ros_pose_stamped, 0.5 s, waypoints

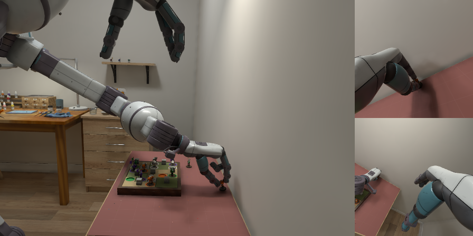R 653 -234 1214, 0 0 -100, 100 0 0, 119, tips 21 -14 152, 30 130 154, 6 130 155. L 893 18 819, 44 4 -90, -89 -9 -44, 1, tips 21 -42 153, 24 -71 154, 9 -54 89. Base. Camera 726 -764 1181, 1 98 -19, 100 -1 3
right_pose: {position: {x: 0.6530, y: -0.2336, z: 1.2138}, orientation: {x: -0.707, y: -0.707, z: 0.000, w: 0.001}}
right_gripper: {position: 0.1190}
right_thumb: {thumb_x: 0.0213, thumb_y: -0.0136, thumb_z: 0.1519}
right_index: {index_x: 0.0300, index_y: 0.1296, index_z: 0.1536}
right_middle: {middle_x: 0.0057, middle_y: 0.1303, middle_z: 0.1545}
left_pose: {position: {x: 0.8927, y: 0.0183, z: 0.8195}, orientation: {x: -0.723, y: 0.653, z: -0.151, w: 0.167}}
left_gripper: {position: 0.0008}
left_thumb: {thumb_x: 0.0213, thumb_y: -0.0418, thumb_z: 0.1533}
left_index: {index_x: 0.0242, index_y: -0.0715, index_z: 0.1545}
left_middle: {middle_x: 0.0089, middle_y: -0.0544, middle_z: 0.0890}
base: {forward: 0.0000, left: 0.0000, turn_left: 0.000}

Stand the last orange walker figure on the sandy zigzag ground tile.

right_pose: {position: {x: 0.6530, y: -0.2337, z: 1.2142}, orientation: {x: -0.707, y: -0.707, z: 0.000, w: 0.001}}
left_pose: {position: {x: 0.8926, y: 0.0175, z: 0.8756}, orientation: {x: -0.720, y: 0.657, z: -0.151, w: 0.164}}
left_gripper: {position: 0.0000}
left_thumb: {thumb_x: 0.0223, thumb_y: -0.0447, thumb_z: 0.1523}
left_index: {index_x: 0.0240, index_y: -0.0704, index_z: 0.1545}
left_middle: {middle_x: 0.0089, middle_y: -0.0544, middle_z: 0.0871}
base: {forward: -0.0001, left: 0.0000, turn_left: 0.000}
